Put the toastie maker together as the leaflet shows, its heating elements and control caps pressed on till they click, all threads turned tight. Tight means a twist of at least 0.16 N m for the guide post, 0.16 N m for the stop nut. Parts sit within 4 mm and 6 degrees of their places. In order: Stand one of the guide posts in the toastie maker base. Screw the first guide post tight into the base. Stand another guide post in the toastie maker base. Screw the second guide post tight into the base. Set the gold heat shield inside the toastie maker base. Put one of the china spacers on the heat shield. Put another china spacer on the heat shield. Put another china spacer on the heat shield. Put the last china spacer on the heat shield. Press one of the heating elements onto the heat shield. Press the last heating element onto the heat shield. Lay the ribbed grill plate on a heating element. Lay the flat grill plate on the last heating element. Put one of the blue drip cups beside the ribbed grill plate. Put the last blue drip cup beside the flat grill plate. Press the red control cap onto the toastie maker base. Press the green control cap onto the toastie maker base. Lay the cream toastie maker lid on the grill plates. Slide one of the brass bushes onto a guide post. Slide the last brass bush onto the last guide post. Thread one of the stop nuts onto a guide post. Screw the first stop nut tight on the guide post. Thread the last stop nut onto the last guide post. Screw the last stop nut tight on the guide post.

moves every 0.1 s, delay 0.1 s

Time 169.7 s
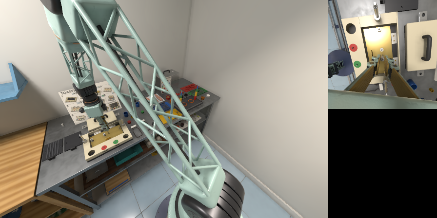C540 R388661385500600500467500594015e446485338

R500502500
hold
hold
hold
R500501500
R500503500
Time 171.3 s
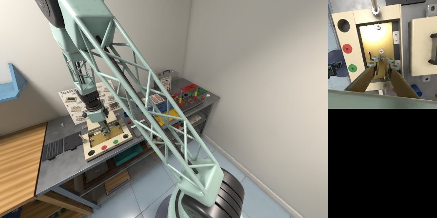C540 R388672385500600500467500594015e441491342

R500501500
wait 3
R500500500500500500510
R500500500500500500508
hold
hold
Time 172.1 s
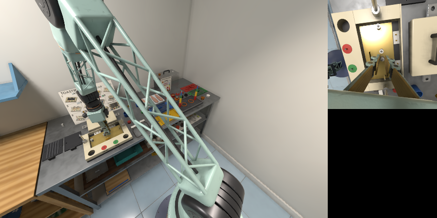C540 R388672385500600500467500594026e441491342

hold
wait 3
R500495500
R499490500
R499480500
R496475501500501500511
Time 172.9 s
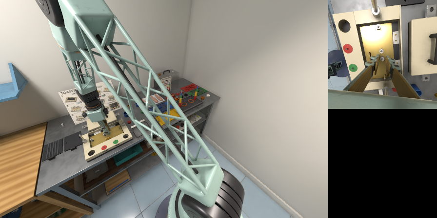C540 R388670385500600500467500594023e442490341

R486477503500502501500
R472486506500504502500
R456496511500506503500
R446499513501507504500
R440501514501508505500
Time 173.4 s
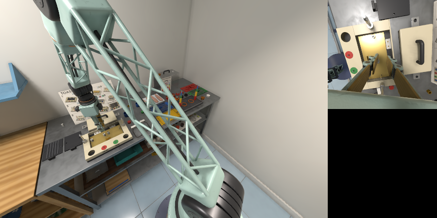C540 R377661388498600500472499596034e441489339

R438501514501508506500
R438500515501508507500
R438501515501508508500
R438501514501509508500
R438501514501509508500
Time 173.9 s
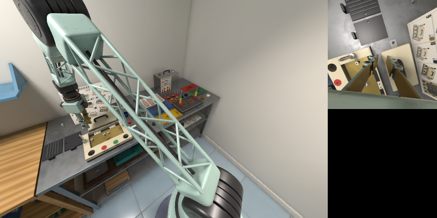C540 R345661396491600502487497599034e428503341

R438501515501508508500
R438500515501508508500
R437501515500508509500
R437502514500508509500
R438504515500508509500
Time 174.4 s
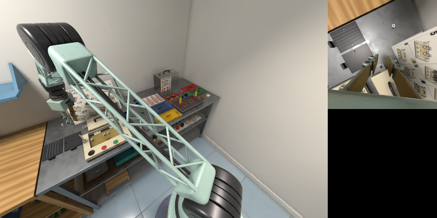C540 R313661403482598503502497600034e415521344

R438508514500508508500
R442515514500508508500
R448521512501507508500
R463524509501505507500
R479523505
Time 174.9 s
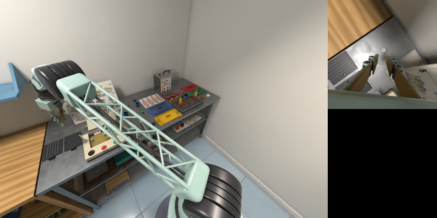C540 R283666410474597504517500599034e402550348

R491516503501501505500
R497509502
R500502501
R500501501
hold
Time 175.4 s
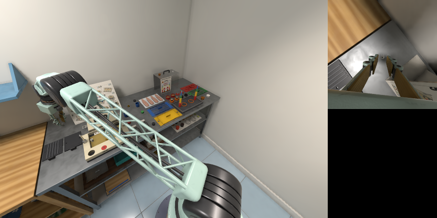C540 R278672412470595505519500598034e400557349

hold
hold
hold
R500502500500500500496
R500505500
R501511500
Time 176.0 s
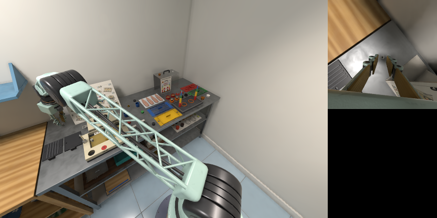C540 R278673412469595506519500598034e400557349

R501515500
R501512500
R500507500
hold
R500501500
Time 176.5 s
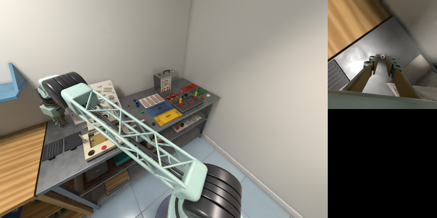C540 R278678412469595506519500598030e399559349

hold
R500500500500500499482
hold
hold
hold
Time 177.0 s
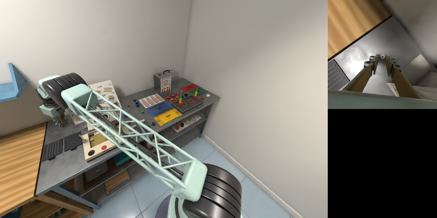C540 R278679412470595506519500598024e399560349

hold
hold
R500500500500500500496
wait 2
R500496500
R501491500
R502480500500501500500
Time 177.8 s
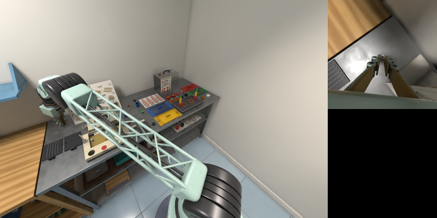C540 R278678412470595506519500598015e399560349

R506471500500503500500
R520466498498510498500
R534470496495518496500
R548479493494525494500
R557490492493529493500
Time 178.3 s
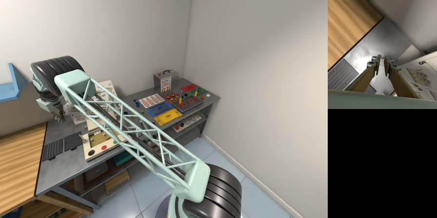C540 R291663410473596508542504591015e406537346

R561497492493532492500
R562498492494533492500
R561499491495533492500
R561499491496533492500
R561499492497533492500
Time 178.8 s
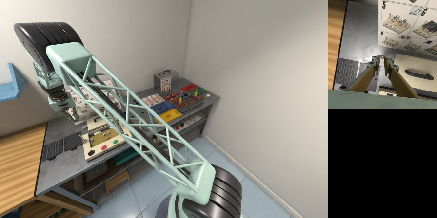C540 R320661406485598511583506556015e416519343

R561499493497533492500
R561499493499533493500
R561499492500533493500
R561499492501534493500
R561499492502534493500
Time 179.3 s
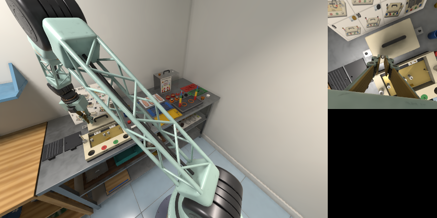C540 R352661402499599514600501499015e427503340

R561499492503533494500
R561498492504533494500
R561498493505533494500
R560500493505533494500
R556499493506531495500
